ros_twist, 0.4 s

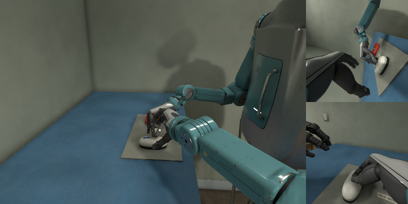R 453 -49 58, 3 65 -76, 99 10 12, 0, tips 15 41 124, 17 52 126, 6 43 69. L 429 73 129, 62 -35 -70, -8 86 -50, 75, tips 15 -1 124, 24 -91 125, 7 -92 125. Base. Camera 344 635 432, 16 -93 -33, -99 -17 0

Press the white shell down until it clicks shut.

right_twist: {linear: {x: -0.005, y: -0.002, z: -0.040}, angular: {x: 0.00, y: 0.00, z: 0.00}}
right_gripper: {position: 0.000}
right_thumb: {thumb_x: 0.002, thumb_y: 0.014, thumb_z: -0.005}
right_index: {index_x: 0.004, index_y: -0.014, index_z: -0.005}
right_middle: {middle_x: 0.000, middle_y: 0.001, middle_z: -0.005}
left_twist: {linear: {x: 0.000, y: 0.004, z: 0.000}, angular: {x: -0.01, y: 0.00, z: 0.00}}
left_gripper: {position: 0.075}
left_thumb: {thumb_x: 0.000, thumb_y: 0.000, thumb_z: 0.000}
left_index: {index_x: 0.000, index_y: 0.000, index_z: 0.000}
left_middle: {middle_x: 0.000, middle_y: 0.000, middle_z: 0.000}
cmd_vel: {linear: {x: 0.000, y: 0.000}, angular: {z: 0.000}}
